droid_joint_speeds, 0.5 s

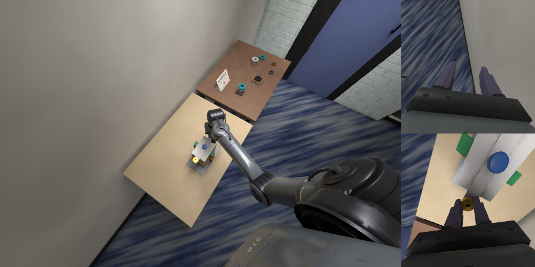R joints 4 1 8 87 19 -91 7, 444 -338 181, 0 0 -100, 57 82 0, 27. L joints 92 9 113 100 27 -15 75, 305 766 418, 3 65 -76, 100 -4 0, 54. Torso joints 708. Base. Head -41 65. Camera 206 -40 1019, 32 -27 -91, -65 -76 0

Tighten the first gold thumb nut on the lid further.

[0.04, 0.01, -0.09, -0.05, 0.49, 0.00, 0.64, 0.42, 0.00, 0.00, 0.00, 0.00, 0.00, 0.00, 0.00, 0.43, 0.000, 0.000, 0.000, 0.000, 0.00, 0.00]
